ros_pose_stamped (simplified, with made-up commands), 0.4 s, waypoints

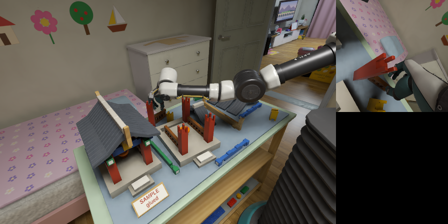R 685 -392 90, -13 -18 -98, 83 -56 0, 26, tips 14 26 124, 24 68 125, 6 67 125, -10 40 66, -22 39 60. Base. Camera 541 341 545, 11 -83 -55, -99 -8 -7
pose: {position: {x: 0.6853, y: -0.3925, z: 0.0901}, orientation: {x: 0.876, y: 0.469, z: -0.099, w: 0.051}}
gripper: {position: 0.0261}
thumb: {thumb_x: 0.0145, thumb_y: 0.0265, thumb_z: 0.1241}
index: {index_x: 0.0240, index_y: 0.0679, index_z: 0.1252}
middle: {middle_x: 0.0061, middle_y: 0.0673, middle_z: 0.1250}
ring: {ring_x: -0.0099, ring_y: 0.0402, ring_z: 0.0659}
little: {little_x: -0.0216, little_y: 0.0390, little_z: 0.0597}
base: {forward: 0.0000, left: 0.0000, turn_left: 0.000}

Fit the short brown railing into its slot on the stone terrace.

pose: {position: {x: 0.6841, y: -0.3925, z: 0.0548}, orientation: {x: 0.878, y: 0.464, z: -0.099, w: 0.055}}
gripper: {position: 0.0259}
thumb: {thumb_x: 0.0147, thumb_y: 0.0271, thumb_z: 0.1242}
index: {index_x: 0.0242, index_y: 0.0674, index_z: 0.1252}
middle: {middle_x: 0.0060, middle_y: 0.0674, middle_z: 0.1249}
ring: {ring_x: -0.0099, ring_y: 0.0403, ring_z: 0.0657}
little: {little_x: -0.0212, little_y: 0.0391, little_z: 0.0591}
